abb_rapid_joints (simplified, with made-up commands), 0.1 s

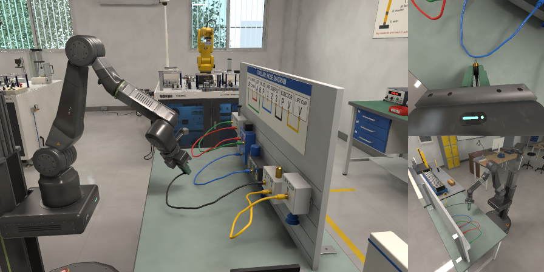R joints 11 31 92 43 44 -83, 564 -36 92, 41 41 -81, 69 -72 -1, 12. Torso joints 394. Base. Camera 540 -1083 570, 9 95 -31, 100 -9 0
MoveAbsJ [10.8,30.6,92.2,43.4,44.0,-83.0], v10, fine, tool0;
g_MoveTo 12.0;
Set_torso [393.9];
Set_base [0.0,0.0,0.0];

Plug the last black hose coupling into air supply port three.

MoveAbsJ [8.5,32.1,89.9,33.1,36.5,-61.0], v500, fine, tool0;
g_MoveTo 0.0;
Set_base [-0.1,0.0,0.0];
